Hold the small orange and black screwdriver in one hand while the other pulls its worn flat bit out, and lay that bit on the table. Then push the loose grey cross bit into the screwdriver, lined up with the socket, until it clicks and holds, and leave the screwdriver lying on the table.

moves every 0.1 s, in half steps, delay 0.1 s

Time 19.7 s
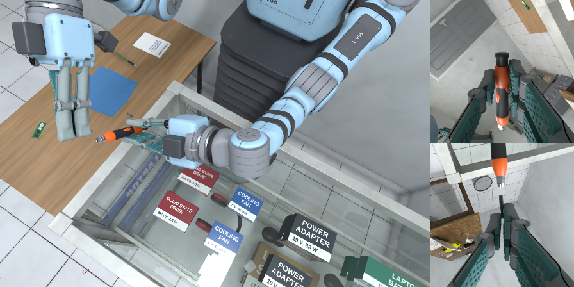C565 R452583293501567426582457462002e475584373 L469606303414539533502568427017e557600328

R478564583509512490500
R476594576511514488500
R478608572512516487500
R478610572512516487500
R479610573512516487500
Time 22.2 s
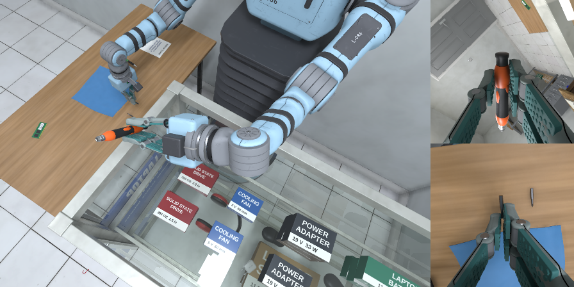C565 R432708390501600500440501420002e471644435 L469606304414539533502568427017e557600328

R500534500
R500520497
R500516497
hold
hold
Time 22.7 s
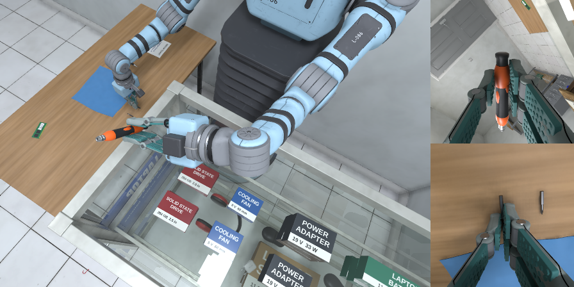C565 R432715390500600500440500420002e473646432 L470606304414539533502568427017e557600328

R501506499500500500500
hold
hold
R501506499500500500510
R501506499500500500508
hold
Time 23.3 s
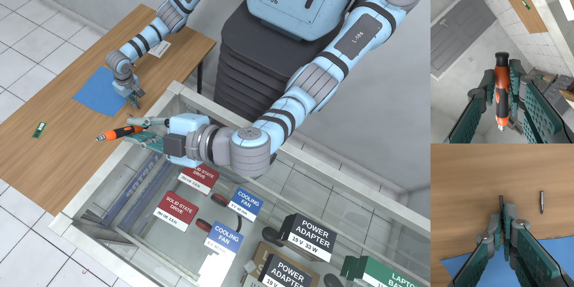C565 R432715390499600500440499420002e473646432 L470606304414539533502568427017e557600328

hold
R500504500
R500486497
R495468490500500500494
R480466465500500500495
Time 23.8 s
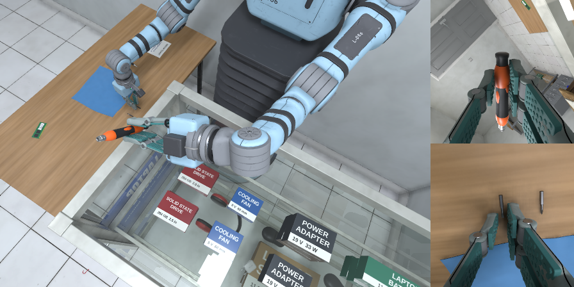C565 R432714390500600500440499420014e473646433 L470606304414539533502568427017e557600328

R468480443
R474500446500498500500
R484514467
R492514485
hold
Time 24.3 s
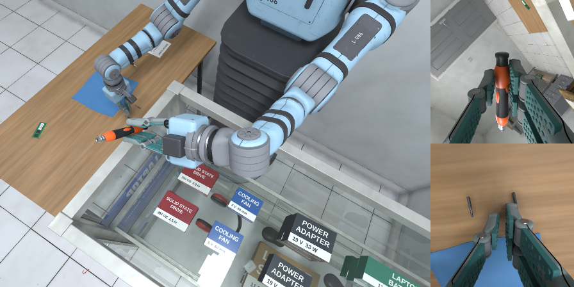C565 R427712380500600500440500420008e470641420 L469606303414539533502568427017e557600328

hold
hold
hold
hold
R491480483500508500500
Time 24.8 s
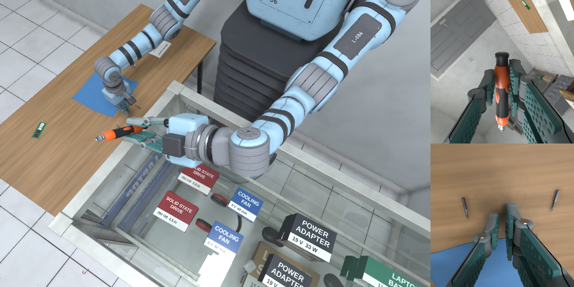C565 R426712379499600500440499420008e470641419 L469606304414539533502568427017e557600328

R480460468500516500500
R472444453501522499500
R468436446500526500500
R469436448500526500500
R477450460500520500500
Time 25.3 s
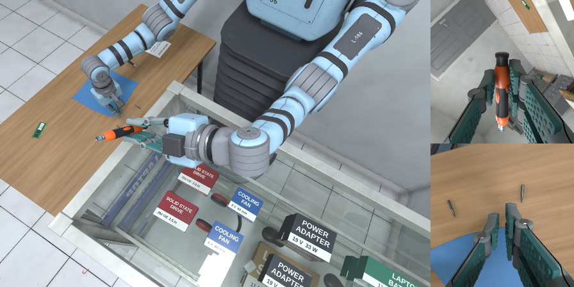C565 R421702371500600500429500430008e466634410 L469606304414539533502568427017e557600328

R488470478500512500500
hold
R500500500
hold
hold
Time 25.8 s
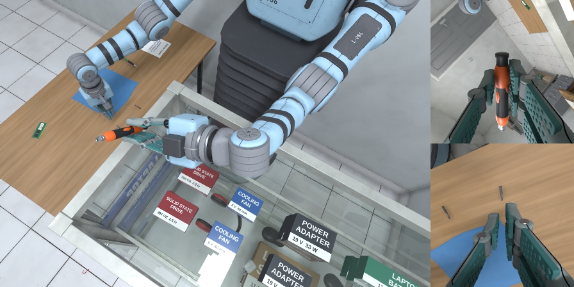C565 R418695365500600500422500437008e463627403 L469606304414539533502568427017e557600328

R500500500
R500510500e500512503 L500510500e500512500
R500526500e500528503 L500526500e500528500
R500542500e501544501 L500544500e500546500
R500550500e500548500 L500550500e500552500
R500554500e501546499 L500554500e501552501
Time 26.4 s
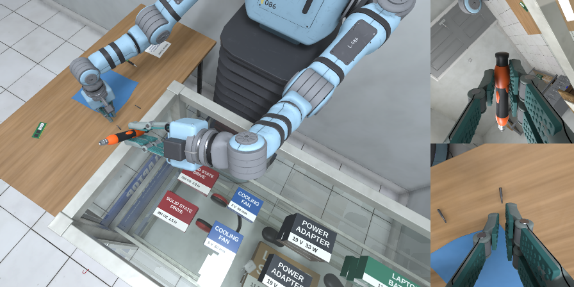C565 R418699365500600500422500437008e463632403 L469610304414539533502568427017e557605328

R500550500e501544499 L500550500e500548500
R500538500e500546503 L501536501e500542500
R500522500e500538506 L501520501e500528500
Re500516503
hold
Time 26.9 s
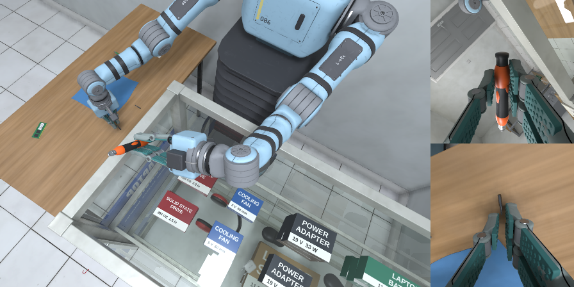C565 R418712365500600500423500437008e463644404 L469623303414539533502568427017e557616328

hold
hold
hold
R501506501
R501514501
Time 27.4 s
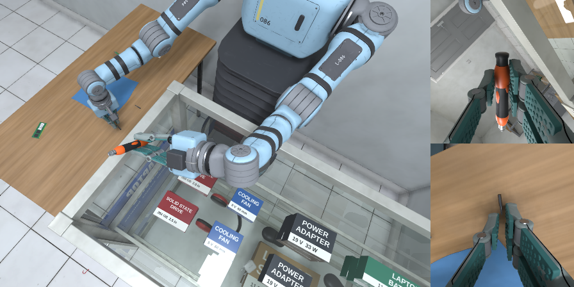C565 R418712365500600500423500437008e463644403 L469623304414539533502568427017e557616328

R501516501
R501516501
R500516500
R500514500
R500512500499500501495
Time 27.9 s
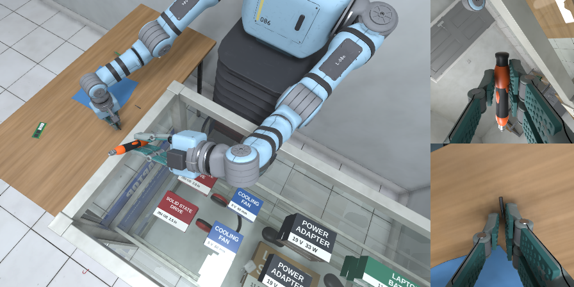C565 R418715366500600500422500437008e463643402 L470622304414539533502568427017e557616328

R500512500500500500500
R499512499500500500494
hold
hold
hold
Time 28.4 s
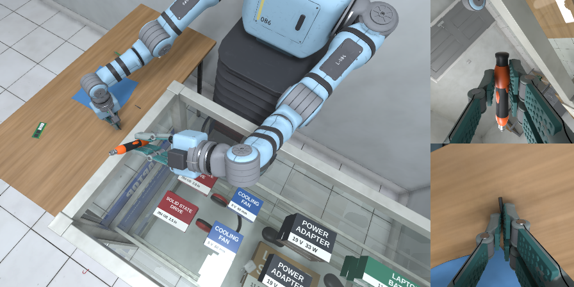C565 R418715365500600500423500437002e463642402 L470622304414539533502568427017e557616328

R500488500
R500460497
R501422487493490502500 L499502499
R509394473487476505500
R516380455479460511500
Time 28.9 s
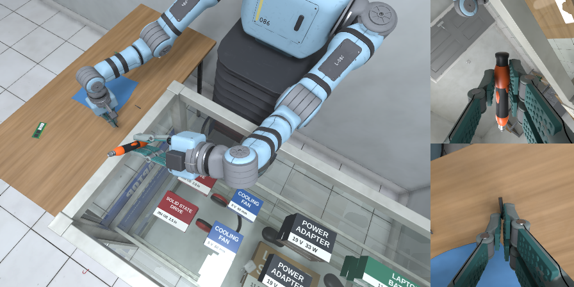C565 R418707364498600498424497435002e464646406 L469623303414539533502568427017e557616328

R519384441475450515500
R518386433472446518500
R518382427473444521500
R522386428476448524500
R527382427477450528500
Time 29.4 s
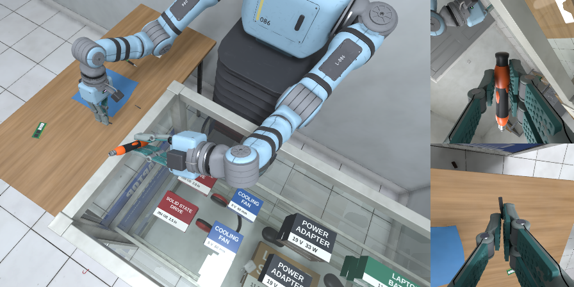C565 R422674347488595471464469412002e463646407 L469623303414539533502568427017e557616328

R529386429480454525500
R532386426481452523500
R535390426484450521500
R536386428484450521500
R538386426484452521500
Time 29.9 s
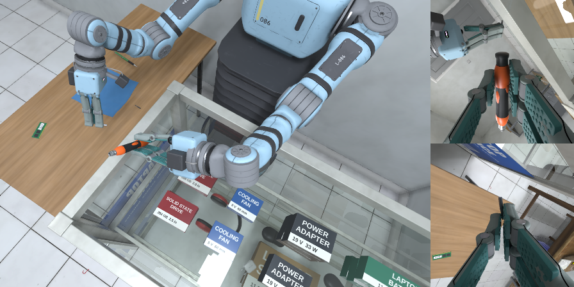C565 R430645329486586451511452413002e464637395 L469623303414539533502568427017e557616328

R541388426484452521500
R542390427485456522500
R542392430484458523500
R544390429481460523500
R542392427481460523500
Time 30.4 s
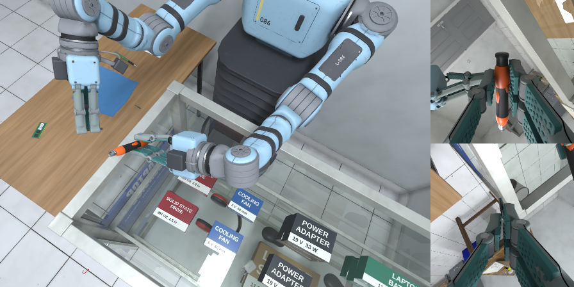C565 R441616310493577436553449433002e468618380 L469623303414539533502568427017e557616328

R541394429481460526500
R539408430481464526500
R531454439485476519500
R522500450491490510500
R513524465
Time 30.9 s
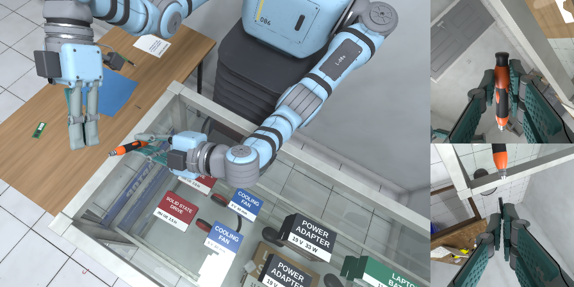C565 R450596294500568427578455457002e475597373 L470623303414539533502568427017e557616328

R509530481497500500500
R508524497
R509516508
hold
hold
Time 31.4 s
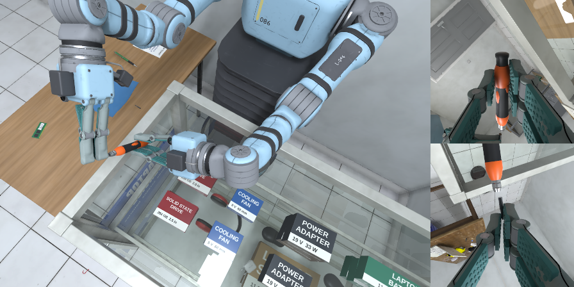C565 R453602290499566425579455459002e477603372 L469623303414539533502568427017e557616328

hold
hold
R500502500
R500504500503498500500
R500506500
R500504500
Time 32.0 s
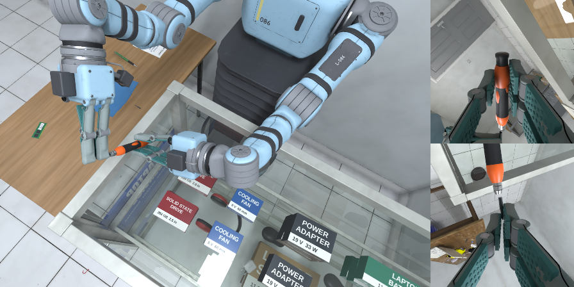C565 R453603290500567425579455459002e477603372 L469623303414539533502568427017e557616328

hold
R500502500
hold
hold
R501500501503498500500
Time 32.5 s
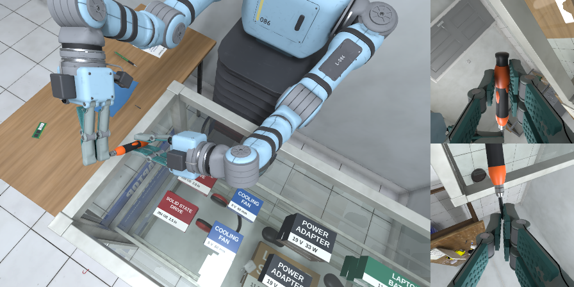C565 R453604290500567426580455460002e477603372 L469623303414539533502568427017e557616328

hold
R501500501
R503502503
hold
hold
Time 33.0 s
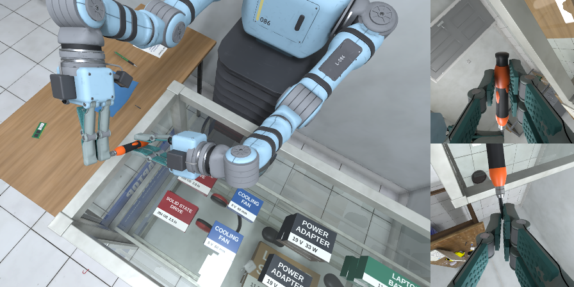C565 R453604290501568427580456460002e477603372 L470623303414539533502568427016e557616328

R501502501
hold
hold
hold
R501498499
R501496499
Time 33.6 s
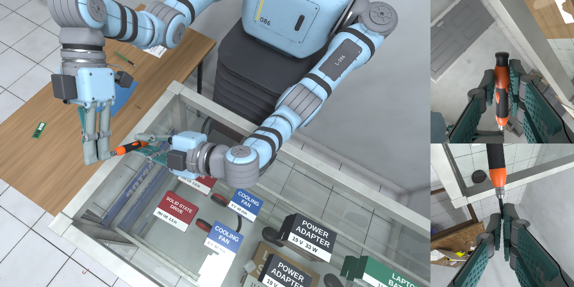C565 R453604290501568427580456460002e477603372 L470623303414539533502568427016e557616328

hold
R501498501
R501500501
R501502501
hold
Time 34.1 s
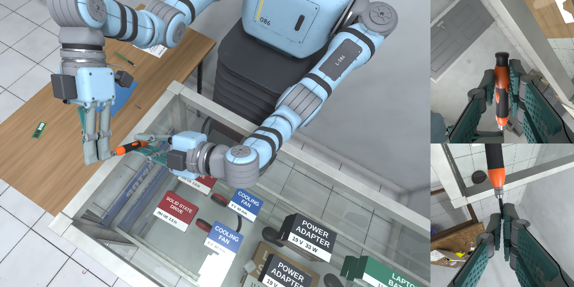C565 R454604290501568427580456460002e477603372 L470623303414539533502568427016e557616328

hold
R500500500
R497498500
hold
hold
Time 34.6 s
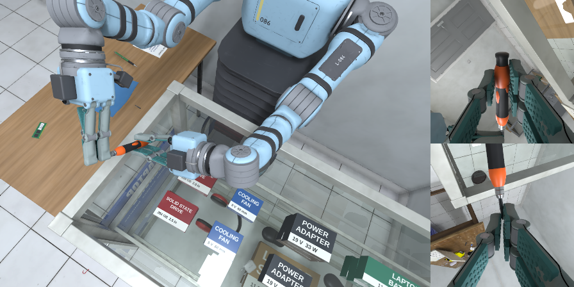C565 R453604290501568427580455460002e477602372 L470623303414539533502568427016e557616328

R503500503
hold
hold
hold
R500498500
R499498499
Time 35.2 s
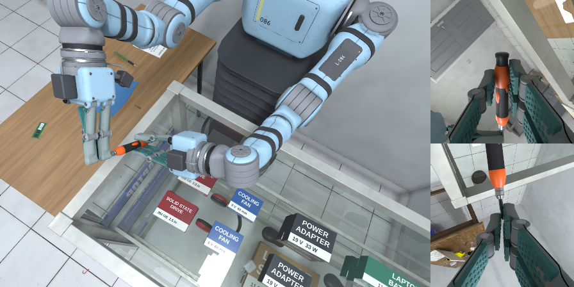C565 R454604290501568427580456460002e477603372 L470623303414539533502568427016e557616328

R500498500
hold
R503500503
hold
hold
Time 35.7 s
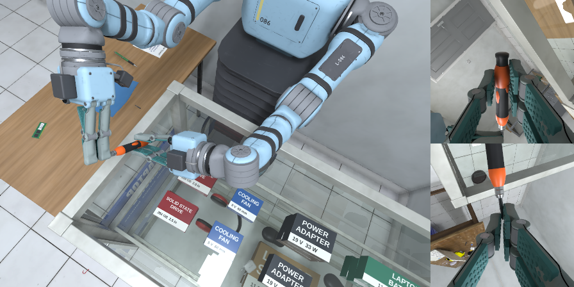C565 R454604290501568427580456460002e477603372 L469623303414539533502568427017e557616328

hold
R500500500
hold
R500500500
hold
R500500500
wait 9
R501500501
hold
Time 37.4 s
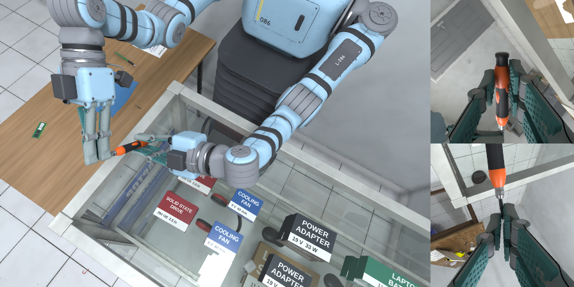C565 R454604290501568427580455460002e477603372 L469623303414539533502568427017e557616328

hold
hold
R501502501
R503504503
R504504504
R506504505
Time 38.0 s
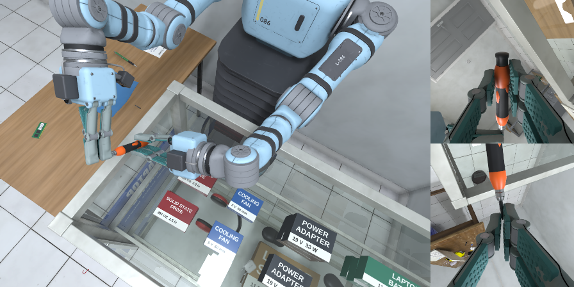C565 R454604290501568427580455460002e477604372 L470623303414539533503568427017e557616328

hold
R501502501500500500510
R500502500500500500503
hold
R501500499500502497500
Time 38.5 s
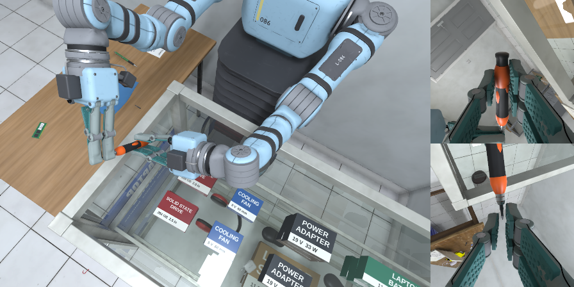C565 R454605291501568427580456460008e477606372 L470623303414539533502568427016e557616328

R500498497498504496492
hold
hold
hold
R501500501
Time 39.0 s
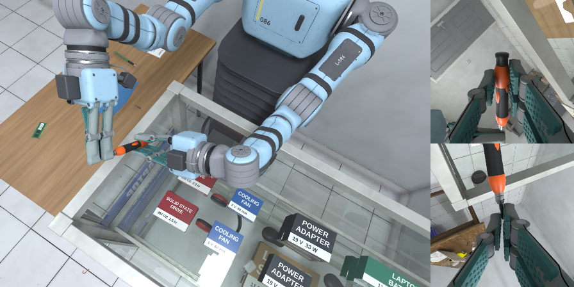C565 R454605290501568426578454459002e477606372 L470623303414539533502568427017e557616328

R504504504
R507508507
R510510509501500499500
R510510509
R509510508
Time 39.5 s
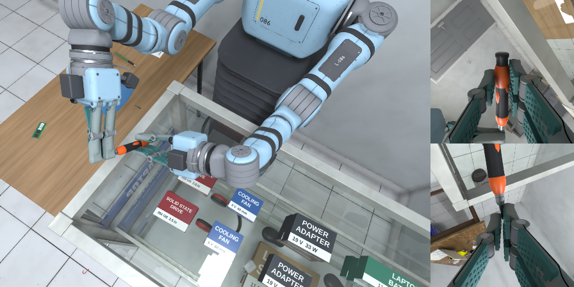C565 R455606291500567425578454458002e477608372 L470624304414539534502568427017e557617328

hold
R501500499
R497494494
R497494494
R499496499500500500522
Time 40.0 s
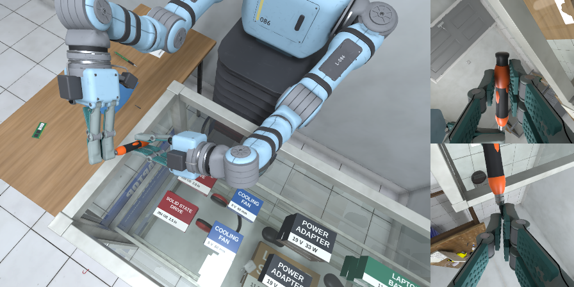C565 R455605291501568427578454458002e477607372 L470623304414539534502568427017e557616328

hold
hold
hold
hold
hold
R510510509500496503500
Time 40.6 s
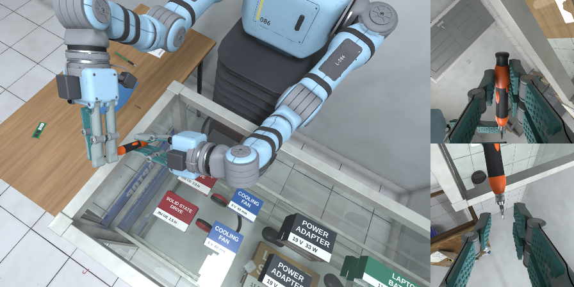C565 R454605291501568426578454458028e477606372 L469623303414539533502568427017e557616328

R518520519503494506500
R525526526503490508500
R530530530502488510500
R529530527502488507500
R524524522503490506500
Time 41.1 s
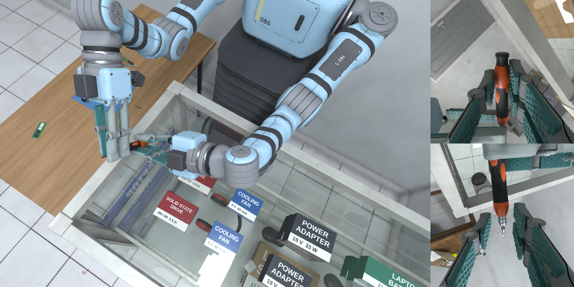C565 R459610296501568427583459463028e478615372 L470623303414539533502568427017e557616328

R513514512
R506506505
hold
R501498501500500500483
hold
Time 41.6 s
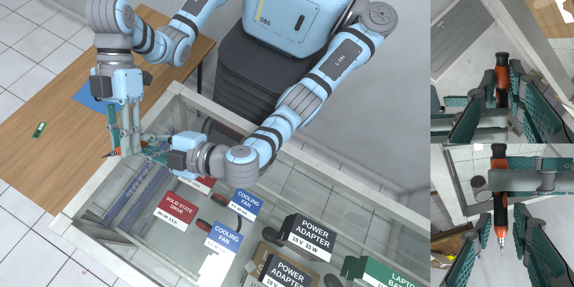C565 R462614299503569428586461466028e480620373 L470623303414539533502568427017e557616328

hold
R503500500500498500500
hold
hold
R503498500500500500492
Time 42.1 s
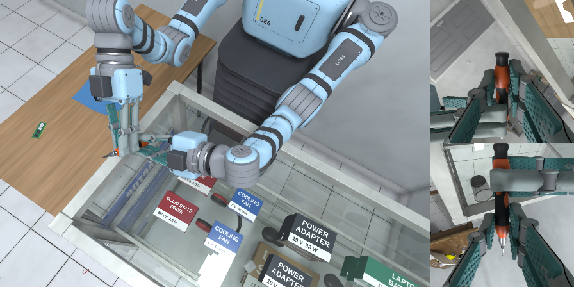C565 R462614299503569428586462466017e480620373 L470623303414539533502568427017e557616328

hold
hold
hold
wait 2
L499500501500500500528
hold
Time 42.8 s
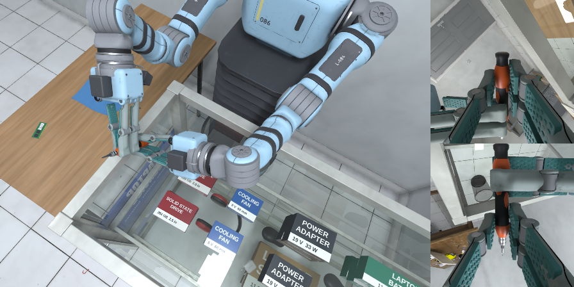C565 R462614299502569428586462466017e480620373 L470623303414539533502568427017e557616328

hold
hold
hold
hold
R490504505
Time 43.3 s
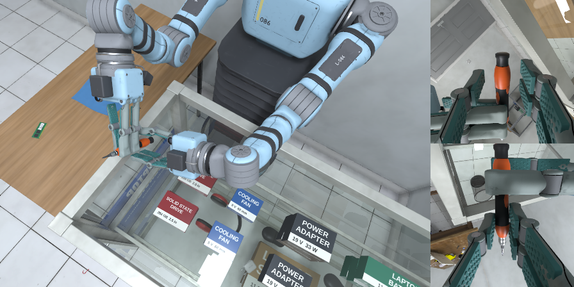C565 R462614299503569428586462466017e480620373 L469623303414539533502568427045e557616328

R471512511
R443518521498502496500
R411518529498504490500
R391516536496508483500
R380510539493512475500
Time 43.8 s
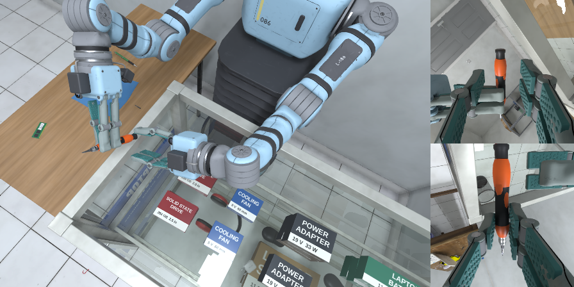C565 R448617303505569428584457465017e472621378 L470623303414538533502568427045e557616328

R396524548495514473500
R422554564499512477500
R451584574514512485500
R472600578532508494500
R487606580547506499500
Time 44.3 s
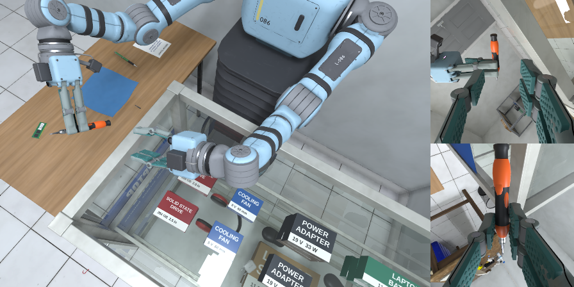C565 R427630318510569429570444456017e458623393 L469623304414539533502568427045e557616328

R495610579548506501500
R499610578544506502500
R503608576538506503500
R505608578538504503500
R506610579537504501500
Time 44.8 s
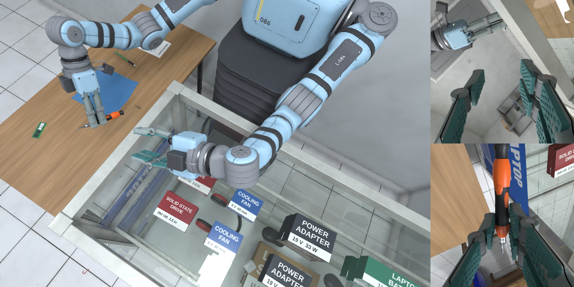C565 R426656336506589455568463437017e458634401 L470623303414538533502568427045e557616328

R508610578536506503500
R508610578534506504500
R506606573536504506500
R506606573537506504500
R506602562531506504500
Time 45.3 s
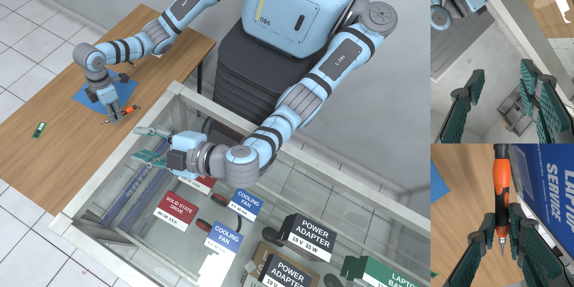C565 R427687358502599487565489425017e463647409 L469623303414539533502568427045e557616328

R505596545520502502500
R503584527509500502500
R502572510503500503500
R501554501
R501536499
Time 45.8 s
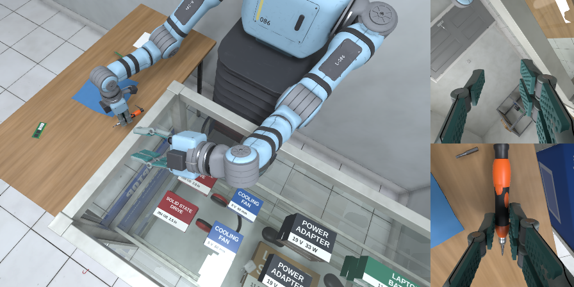C565 R428708367500600500564500423017e468654411 L469623303414539533502568427045e557616328

R501520499
R501510499
R501502499
hold
hold
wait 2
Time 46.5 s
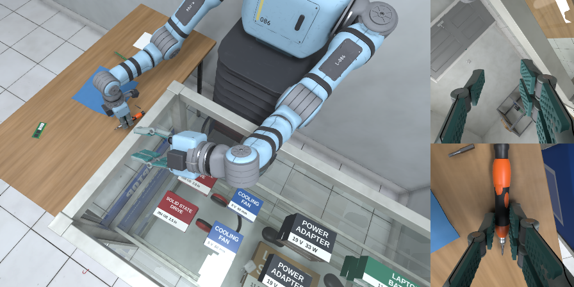C565 R428714367500600500564500423017e469654411 L470623303414539533502568427045e557616328

L499498501
hold
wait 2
R501502499500500500519
hold
hold
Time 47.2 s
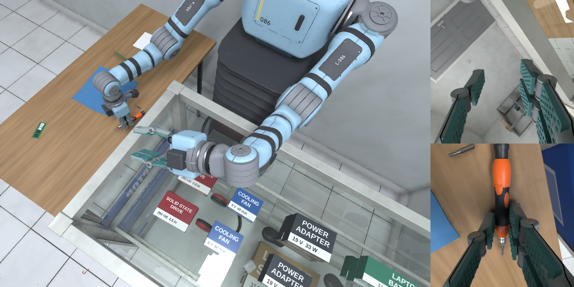C565 R428714367500600500564500423020e469654410 L469623304414539533502568427045e557616328

hold
L501500501
hold
R500488500
R500466500
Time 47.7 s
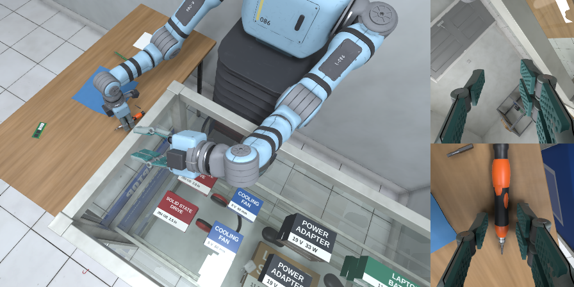C565 R428714367500600500564500423036e469654410 L469623304414539533502568427045e557616328

R507440507496502504524
R522416517491502510500
R532414527488500513500
R532430527489498512500
R522460520493500507500
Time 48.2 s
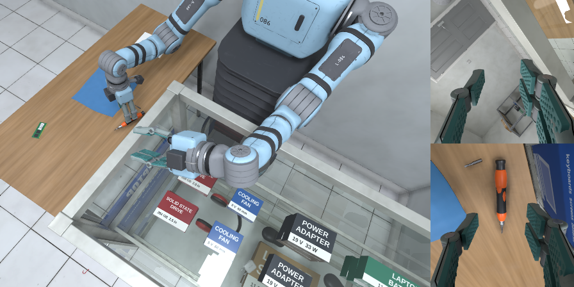C565 R433696370491599493564500423060e469658420 L469623304414538533502568427045e557616328

R510484509
R501498501501500499500
R499500499
hold
hold
